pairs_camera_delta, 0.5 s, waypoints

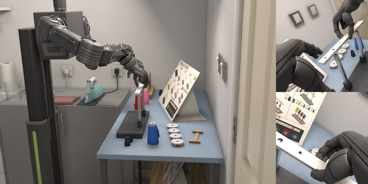R 17 -31 1601, 3 91 42, 99 3 -14, 18, tips 13 22 104, 20 52 105, 5 52 105, -9 36 47, -18 35 43. L -18 -98 1770, 2 97 -23, -71 17 68, 81, tips 13 11 103, 20 -89 104, 5 -90 105, -8 -34 55, -18 -32 50. Base. Camera 1449, -3 -97 -25

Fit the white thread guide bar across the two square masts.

R: position x=+0 y=+5 z=+2 grip=-16 thumb thumb_x=+2 thumb_y=+19 thumb_z=-6 index index_x=-1 index_y=-9 index_z=-3 middle middle_x=-1 middle_y=-8 middle_z=-3 ring ring_x=+0 ring_y=-1 ring_z=+0 little little_x=+0 little_y=+0 little_z=+0 | L: position x=+0 y=+0 z=+0 thumb thumb_x=+0 thumb_y=+0 thumb_z=+0 middle middle_x=+0 middle_y=+0 middle_z=+0 ring ring_x=+0 ring_y=+0 ring_z=+0 little little_x=+0 little_y=+0 little_z=+0 | base forward=+0 left=+0 turn_left=+0.0
